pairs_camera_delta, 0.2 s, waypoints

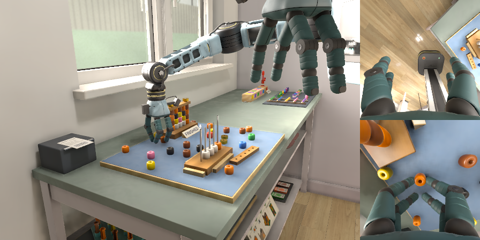R -72 61 932, 4 96 26, 58 19 -79, 18, tips 18 -16 130, 19 18 131, -19 11 129, -19 -11 129. L 155 -59 385, 4 97 26, -23 -24 94, 112, tips 19 66 131, 19 -66 131, -19 -66 131, -19 66 131. Base. Camera 337, -4 -97 -26

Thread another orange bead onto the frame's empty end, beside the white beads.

R: position x=+10 y=-21 z=-28 rotation rx=-0.4 ry=-2.2 rz=-0.6 grip=-15 thumb thumb_x=+0 thumb_y=+4 thumb_z=-2 index index_x=+0 index_y=-7 index_z=-2 middle middle_x=+0 middle_y=+0 middle_z=+0 ring ring_x=+0 ring_y=+0 ring_z=+0 | L: position x=+0 y=+0 z=+0 rotation rx=+0.0 ry=+0.0 rz=+0.1
